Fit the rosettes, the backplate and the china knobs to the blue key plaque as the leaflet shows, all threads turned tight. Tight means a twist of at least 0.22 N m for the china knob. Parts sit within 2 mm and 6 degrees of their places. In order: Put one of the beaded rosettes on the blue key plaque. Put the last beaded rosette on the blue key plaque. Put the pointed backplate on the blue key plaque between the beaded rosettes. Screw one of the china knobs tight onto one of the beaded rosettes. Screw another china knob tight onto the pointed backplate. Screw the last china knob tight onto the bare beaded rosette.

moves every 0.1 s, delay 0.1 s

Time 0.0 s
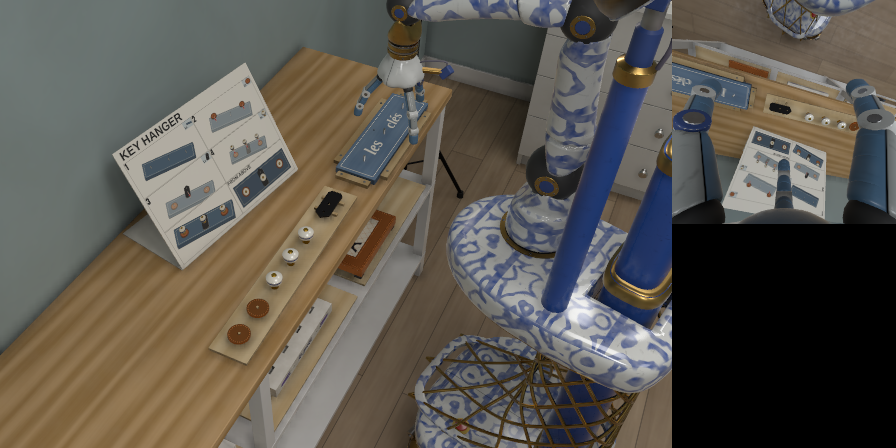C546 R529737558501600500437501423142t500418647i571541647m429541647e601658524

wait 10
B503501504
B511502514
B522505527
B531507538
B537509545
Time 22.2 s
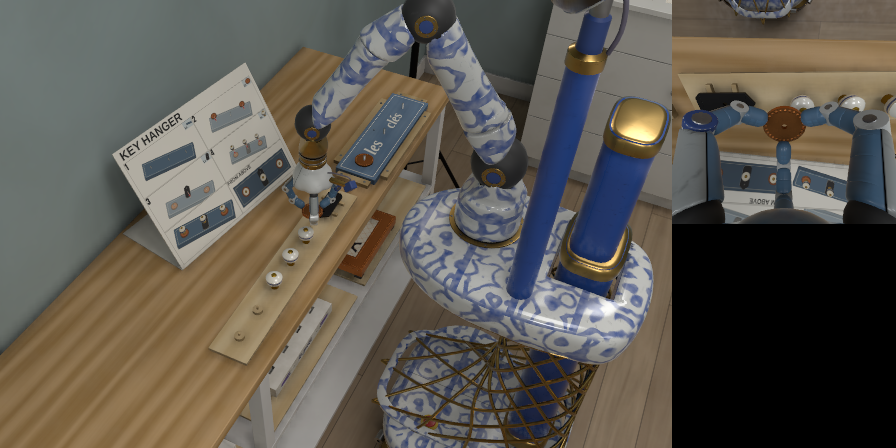C546 R486796548499600500418499443041t500472632i525514632m475514632e538670544

R531499562
R530499562
R530500561
R531500561
R531500561501501499500
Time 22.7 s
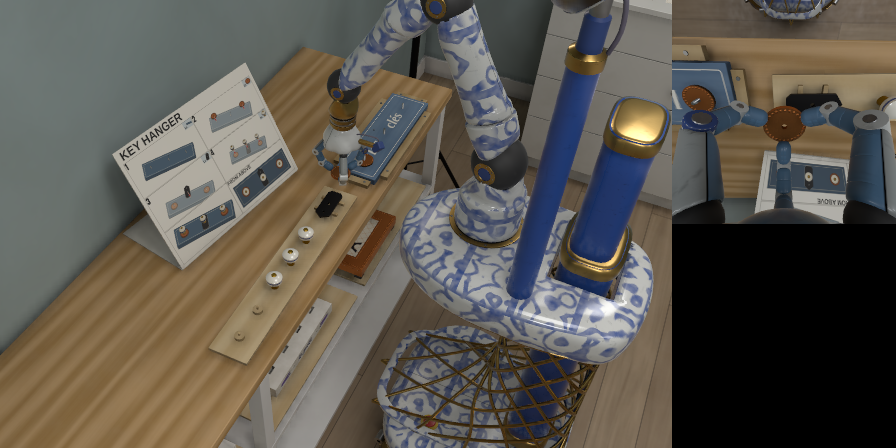C546 R502796580499600500418499443041t500472632i525514632m475514632e547669557

R531500561
R531500561
R531499561e511510525
R530499561
R530500561
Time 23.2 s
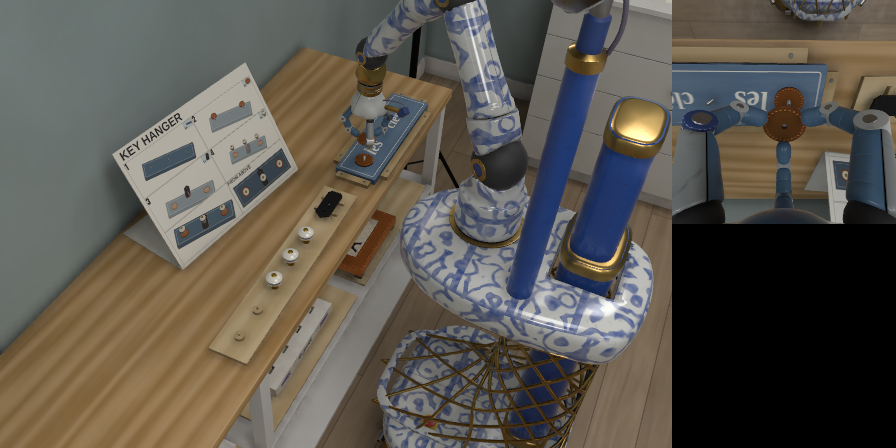C546 R518795612500600500417499444041t500472632i525514632m475514632e554673571

R531500561
R531499561
R530500560
R530501560
R527506553
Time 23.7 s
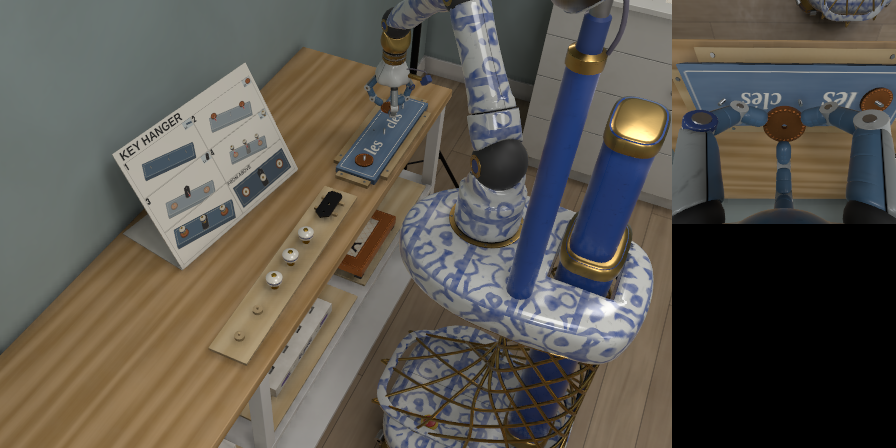C546 R533795645500600499417499444041t500472632i525514632m475514632e561683587

R522512544
R513517528
R505518512
R500515503
R499509500501501500500
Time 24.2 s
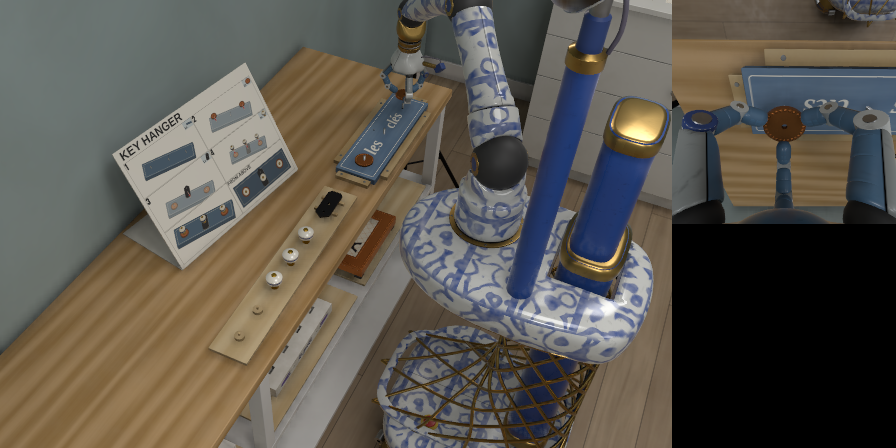C546 R542802664499600500417499444041t500472632i525514632m475514632e565696599

R500505500
R500503499
hold
Rt500509495i490494495m512494494
hold
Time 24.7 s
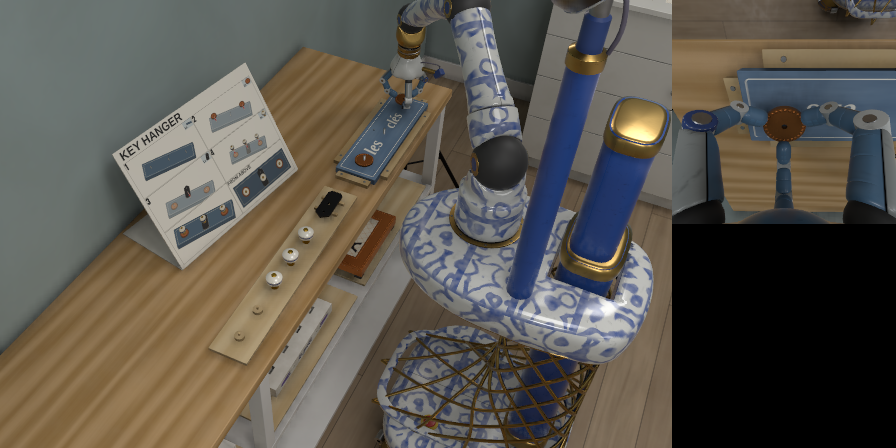C546 R542805664499600500417500444041t500472632i525514632m475514632e565697599

hold
hold
R499500500
R499501500
R499503500
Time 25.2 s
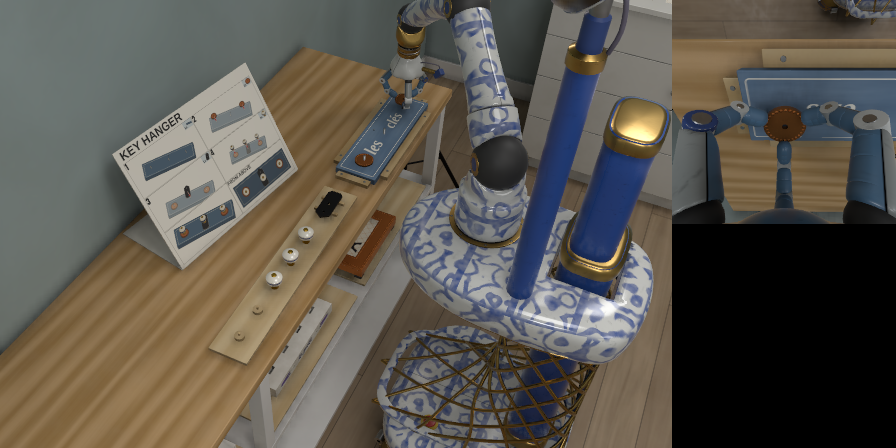C546 R542805664499600500417500444041t500472632i525515633m475515632e565697599

R500504500
R500504500
R500505500
R500505500
R500505500
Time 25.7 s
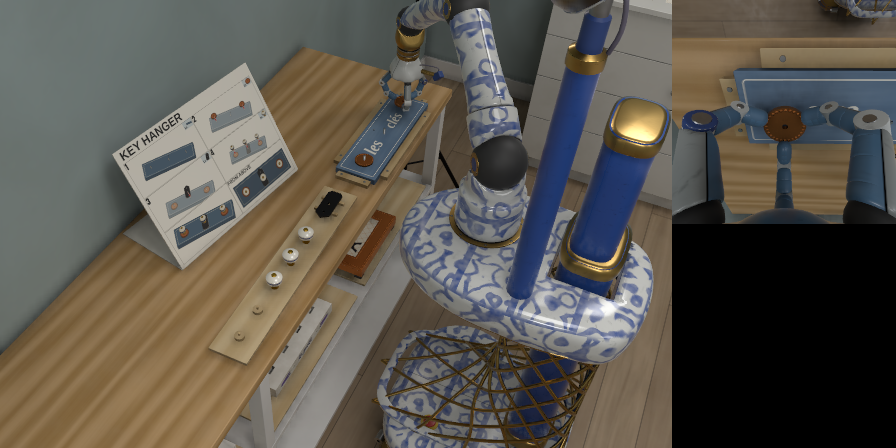C546 R542807664499600500417500444041t500472632i525515633m475515632e564699600

R500505500
R500506500
R500506500
R500505500
R500505500
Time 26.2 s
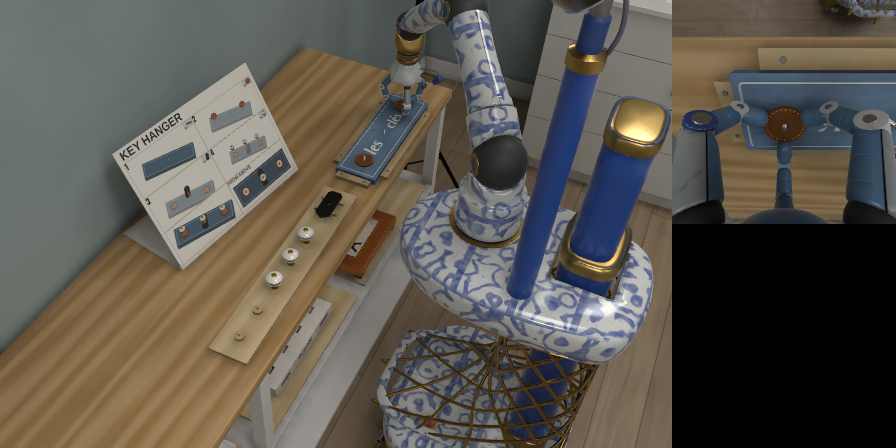C546 R542810664499600500417500444041t500472632i525515633m475515632e564700601

R500505500
hold
hold
hold
R500500500
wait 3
R500502500
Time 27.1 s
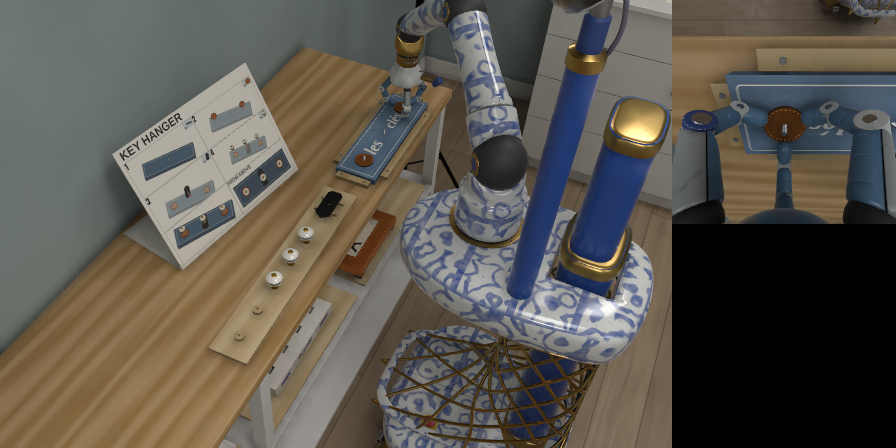C546 R542812664499600500417500444041t500472632i525515633m475515632e564701601

R500504500
R500505500
R500499500
hold
hold
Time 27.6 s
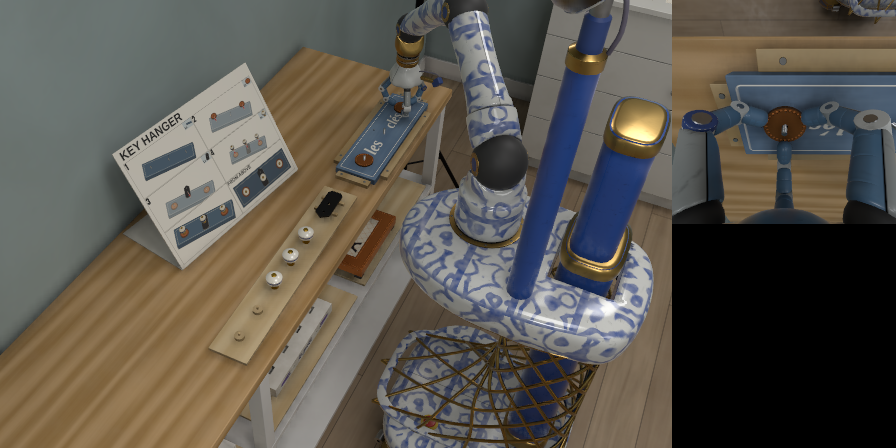C546 R542812664499600500417499444041t500472632i525515632m475515632e564701601

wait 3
Rt500504498i494497498m506496497
Rt500500501i499500500m501500500
Rt500499500i501500500m499501500
Rt500498500i502501500m498501500
Rt500497500i503502501m497502500
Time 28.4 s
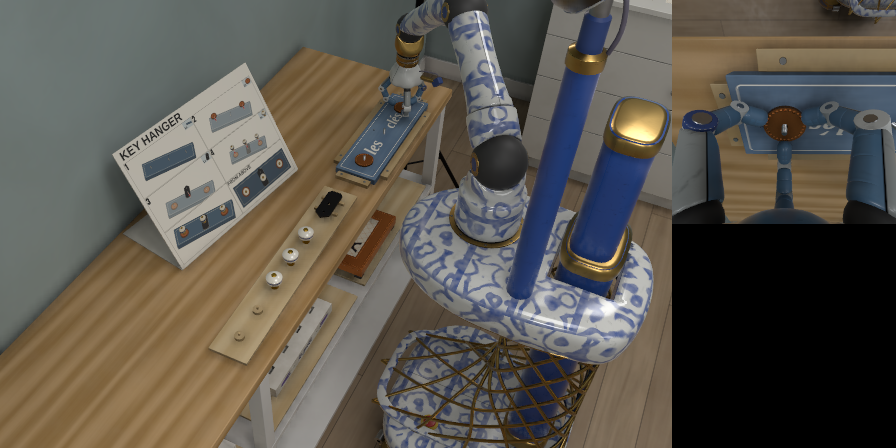C546 R542812664499600500417500444042t500472632i525515632m475515633e564701601

Rt500497500
hold
Rt500498501
Rt500499501
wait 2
R500492500500498499500m499500501
R500483499499496499500
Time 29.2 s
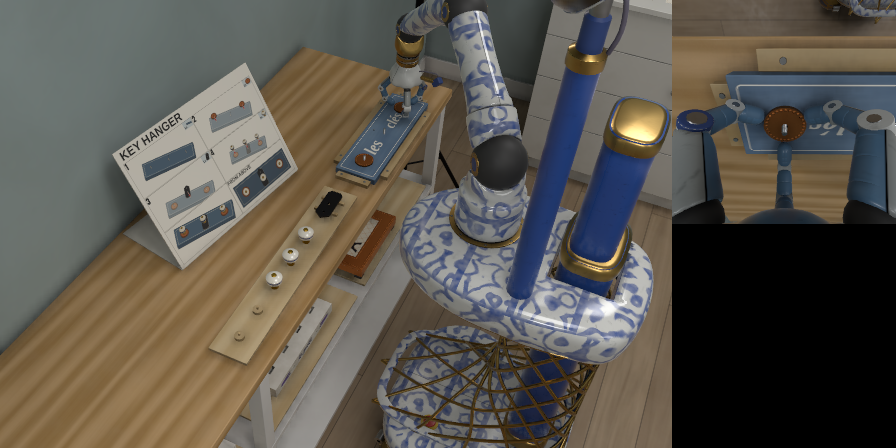C546 R542812664499600500417500444049t500468633i528516633m472517633e564701601

R498472496499495499500t500499501
R495466491500494500500
R489468479500493500500
R483475467500492500500
R476486455499492500500
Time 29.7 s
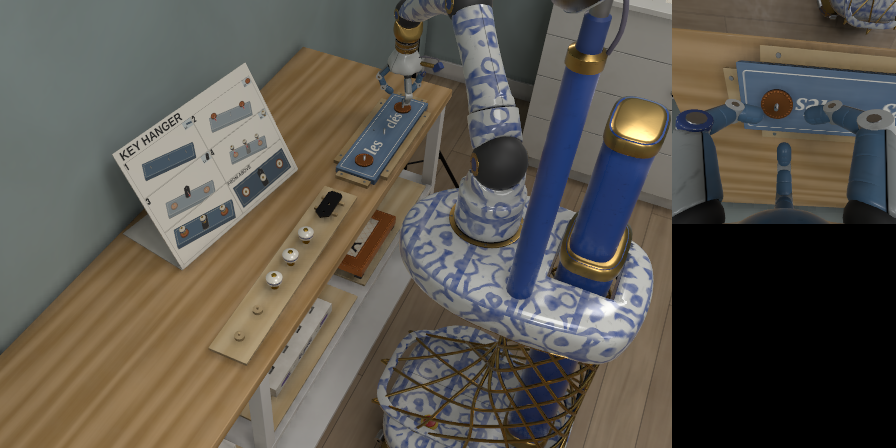C546 R540798660500600500423500437050t500467634i528516633m471517634e565692595

R472494446499492500500
R469499442499493500500
R469500441499493500500
R469500441499493500500
R469500441499492500500
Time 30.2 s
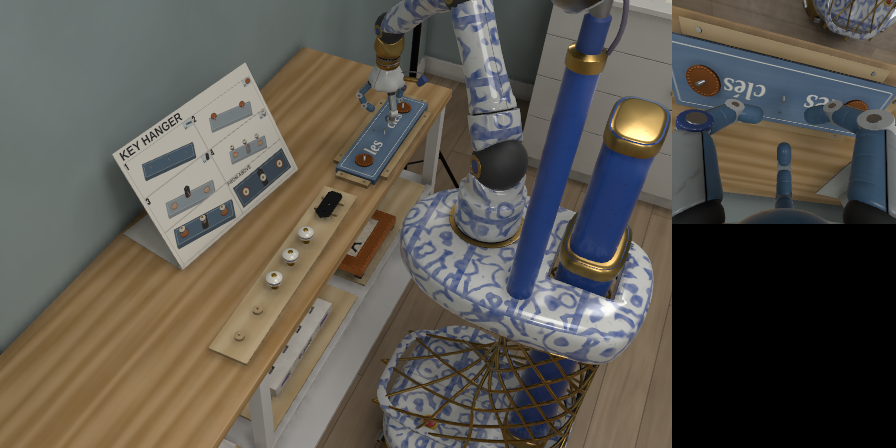C546 R526795632500600501432501427050t500467634i528516633m471517634e560678581

R469500441499492500500
R470500442499492500500
R470500442499493500500
R469500441499493500500
R469501442499493500500
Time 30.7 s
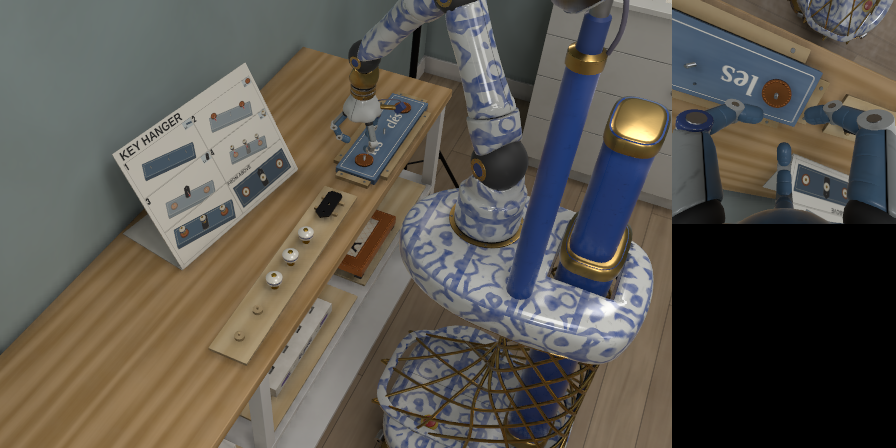C546 R511795601500600501443501418050t500467634i528516633m471517634e553671567

R470502443499492500500
R474506450499492500500
R479511459499493500500
R487514475499494500500
R494514489499495500500
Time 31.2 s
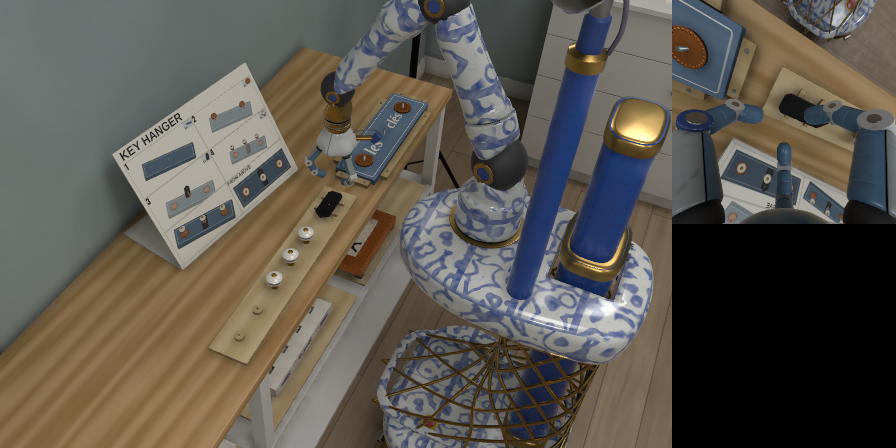C546 R497797574501600501454501411050t500467634i528516633m471517634e545671558

R498511497
R499507500
R500504500
R501502500
hold
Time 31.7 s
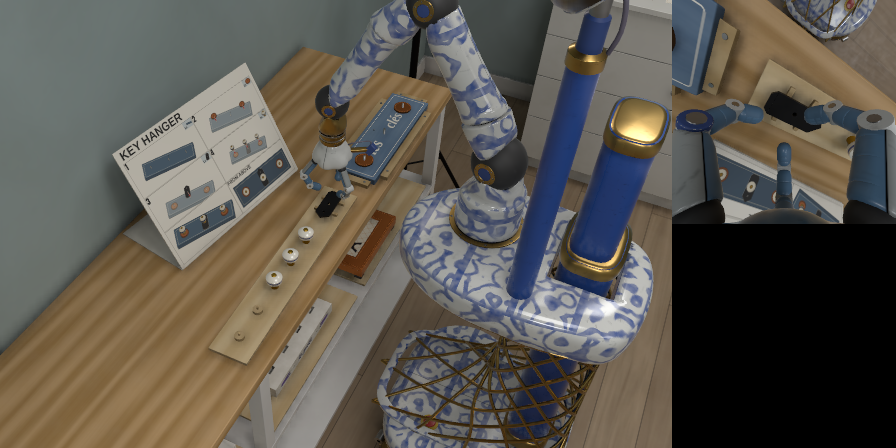C546 R495802571501600500458500409050t500467634i528516633m471517634e541673559

R500500500
hold
hold
R499505502500500501500
R499511503
R500516502
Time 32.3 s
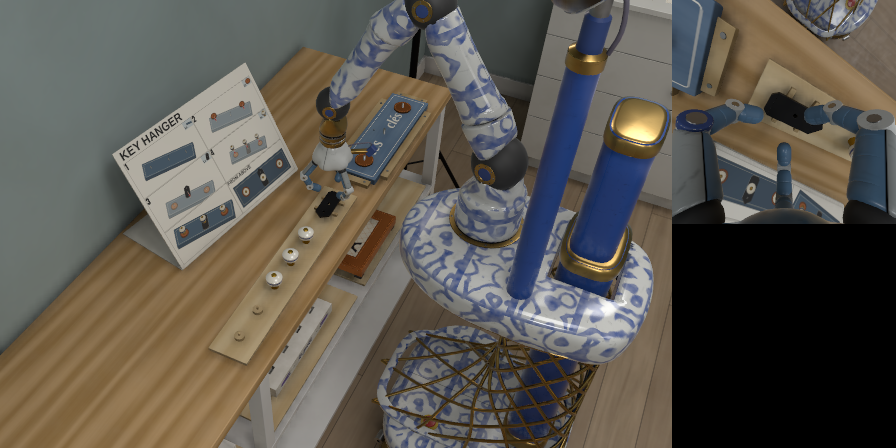C546 R495804572500600500458500409050t500467634i528516633m471517634e540674560

R500517501
R500515500
R500511500
R500507500
R500504500
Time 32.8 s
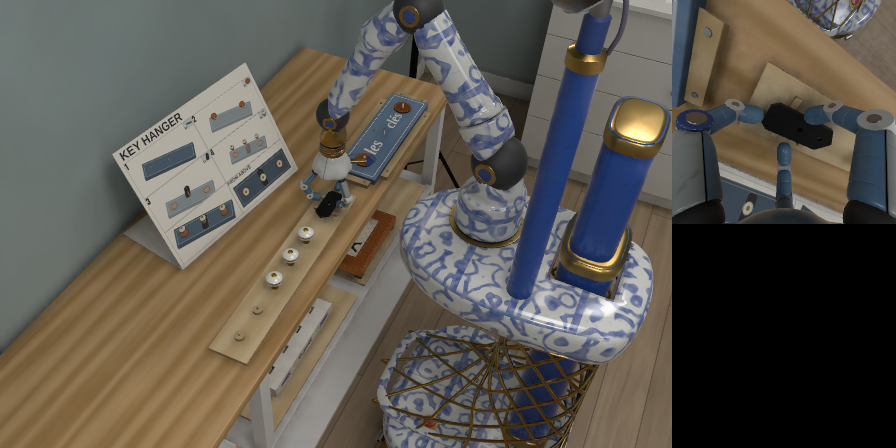C546 R495811572500600500458500409050t500467634i528516633m471517634e535678562

R500502500
hold
R500501500
hold
R500500500
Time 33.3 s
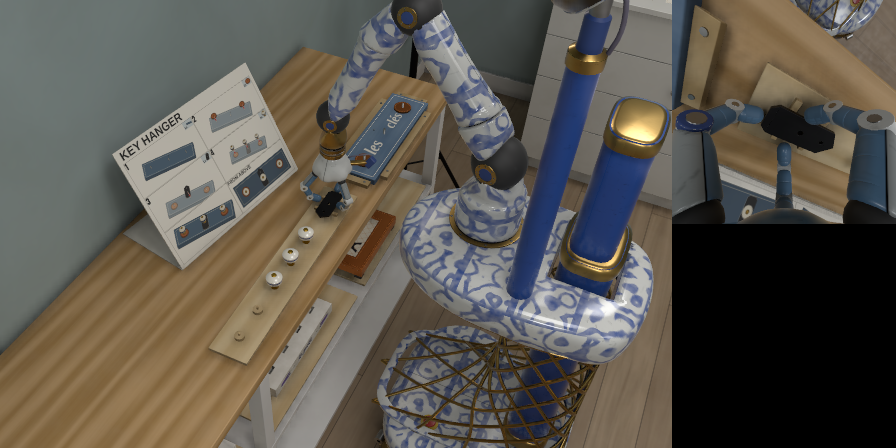C546 R495812572500600500458500409050t500467634i528517633m471517634e534679563

hold
Rt500503498m503498499
Rt500505498m505497499
hold
Rt500500501m504497500
Rt500498501i498498499m502499499
Rt500501500i494496498m504498498
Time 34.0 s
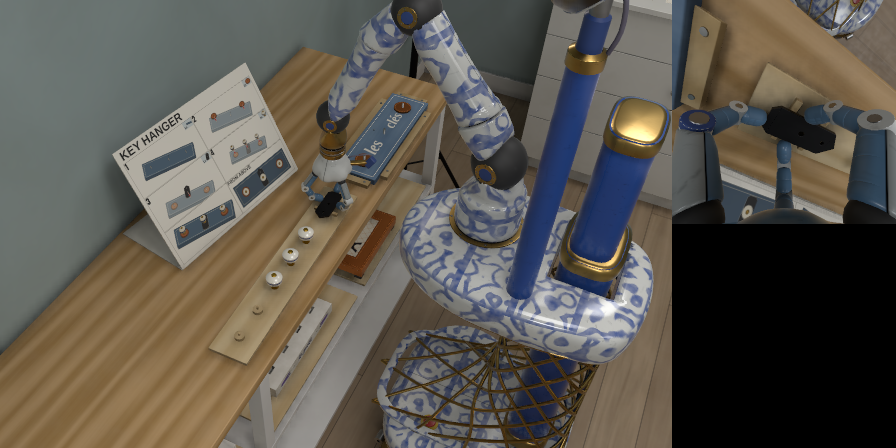C546 R495812572500600500458500409044t500470633i528517633m476514633e534679563

Rt500504498i491495496m507496495
Rt500505498
Rt500507497i490495496m510495496
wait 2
R500492500
R500484500501501500500
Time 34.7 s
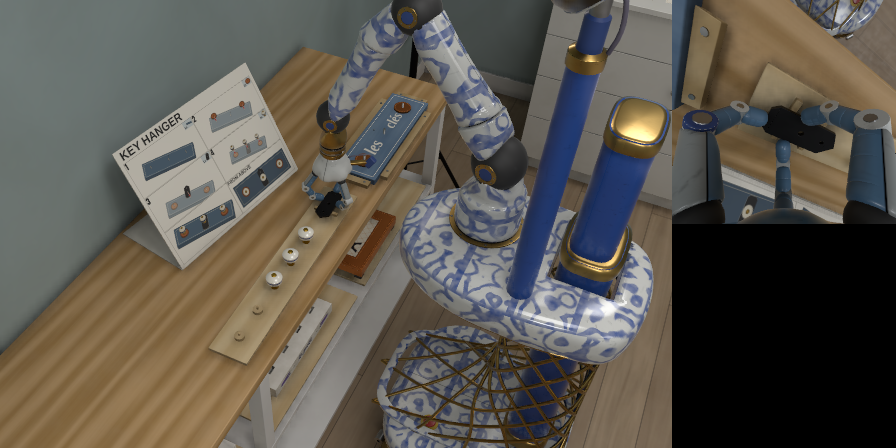C546 R495812572500600500458500409040t500472632i526514633m477512632e534679563

R501475502501504500500t500504498i490496495m511497494
R504471505500508499500
R507472511499513500500
R510477517499516500500
R514484522500518500500
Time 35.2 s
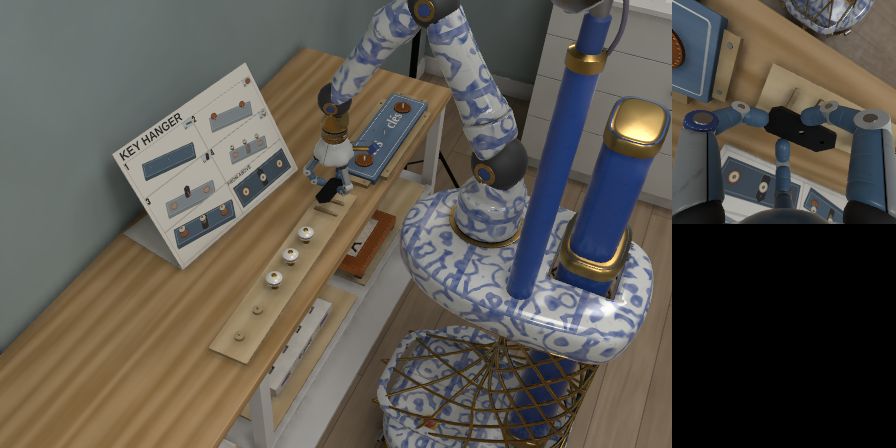C546 R497800574500600501448500414039t500473632i526514632m477512633e542672559

R516489525500518500500
R517494527500518500500
R517498528500518500500
R517500528500518500500
R518499527500518500500
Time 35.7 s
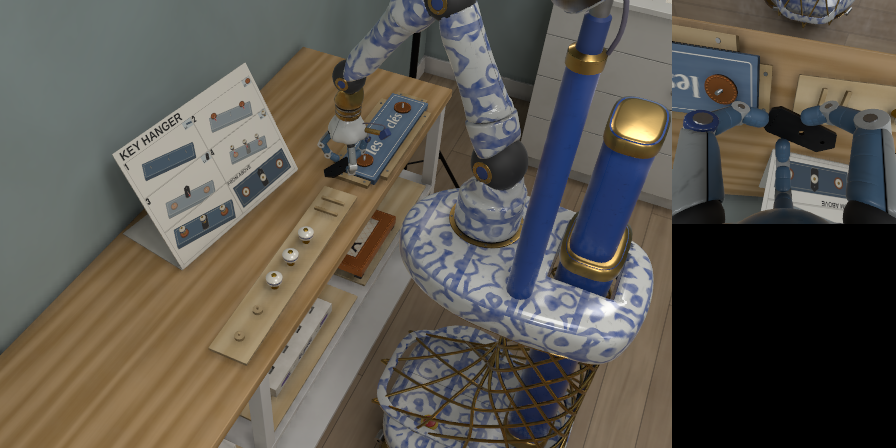C546 R504795587500600500424500435039t500473632i526514632m477512633e549670560

R518499527500518500500i490497496m512498494
R517499528500518500500
R517500528500518500500
R518500527501518500500
R518499527501518500500
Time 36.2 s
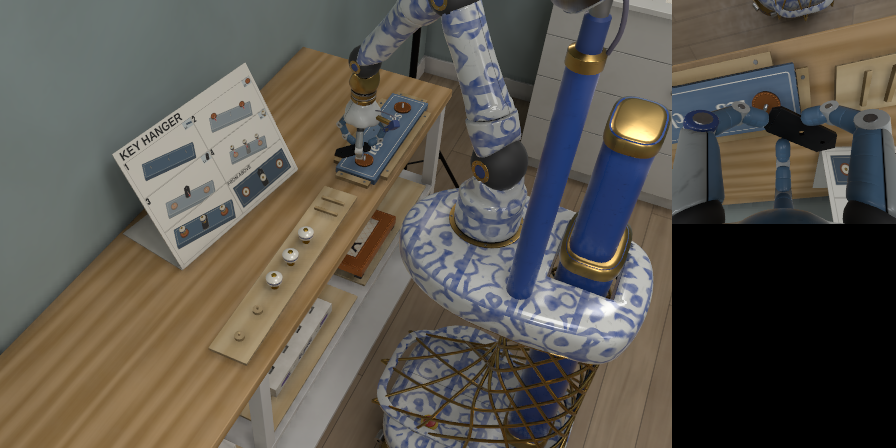C546 R513795602500600500407500464039t500473632i526514632m477512633e551671565

R518499527500518500500
R517499528500518500500
R517499528500518500500
R517500527500518500500t500503499m512498493
R518500527501518500500
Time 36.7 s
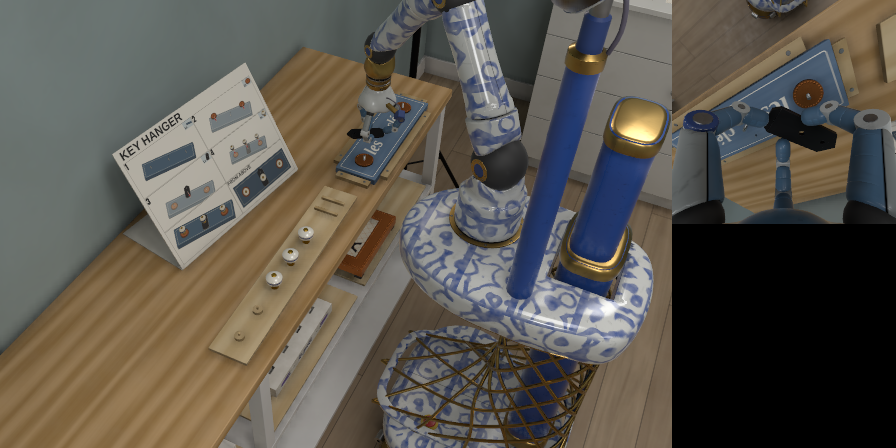C546 R522795616500600500400500496039t500473632i526514632m477512633e553673570

R517501527501518500500
R517503526500518500500
R516508525500518500500t500502499m513498493
R514513522501518500500
R509517514501514500500
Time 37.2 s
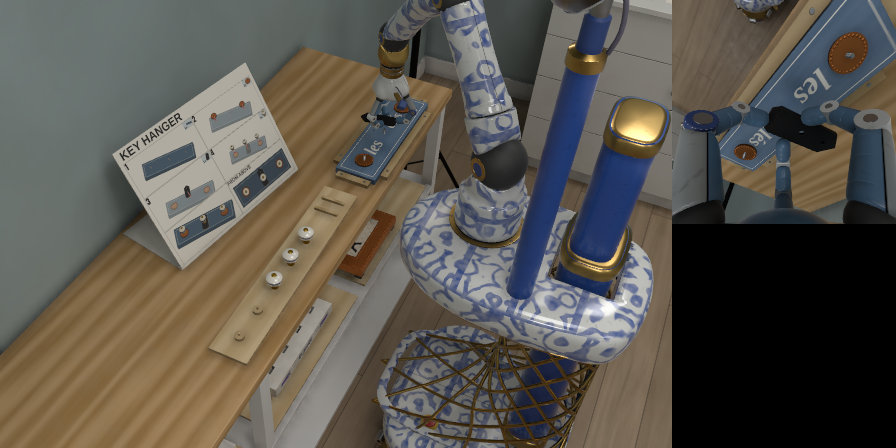C546 R531797630500600500404500529039t500473632i526514632m477512633e554677577

R504517506501510500500
R501512501501505500500
R500507499
R500503500
R500502500t500502500i489498496
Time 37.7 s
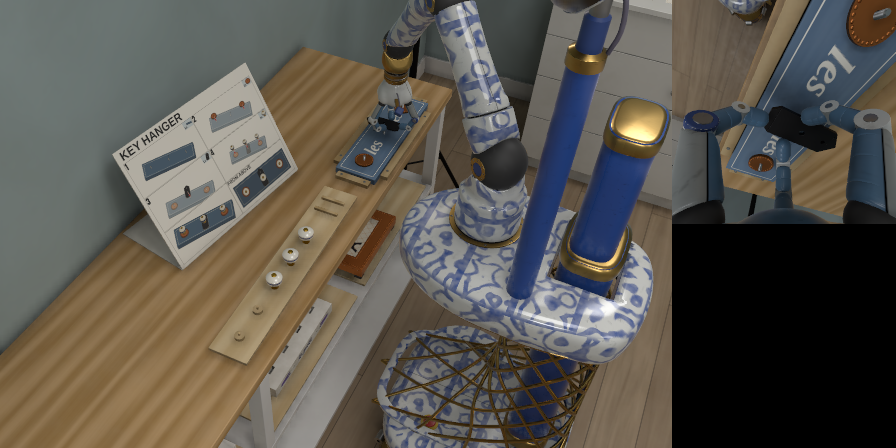C546 R533804634501600501410500544039t500473632i526514632m477512633e552682582

hold
hold
hold
R500500500499502501500
R501500499499503501500
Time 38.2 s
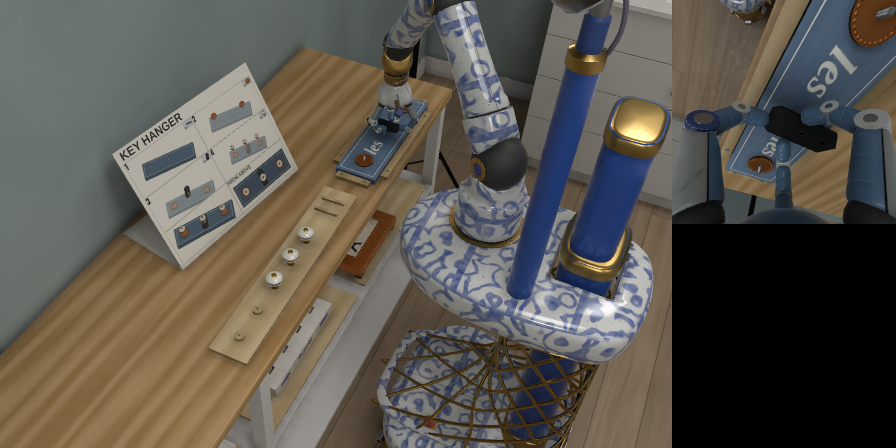C546 R533805634500600501410500544039t500473633i526514632m477512633e552682582

R502501499499503501500
R501502499500502500500
R500504500
R500505500
R500505500
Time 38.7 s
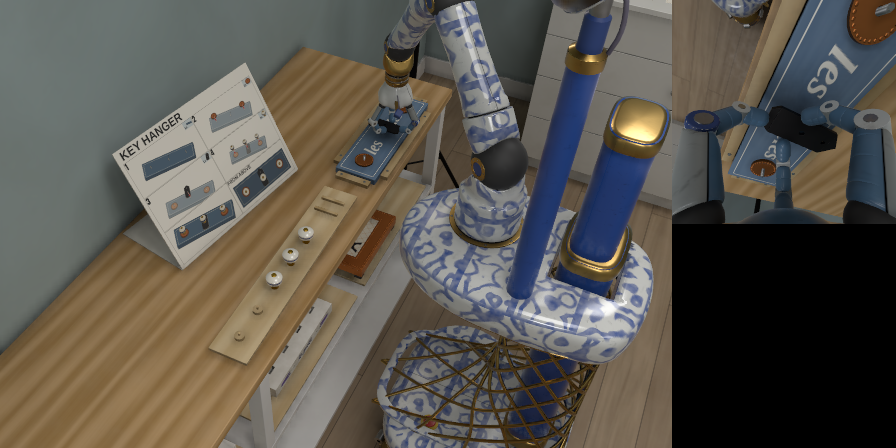C546 R533806634500600500412500547039t500473633i526514632m477512633e552683583

R500505500
R500505500
R500505500
R500505500
R500505500i489499496
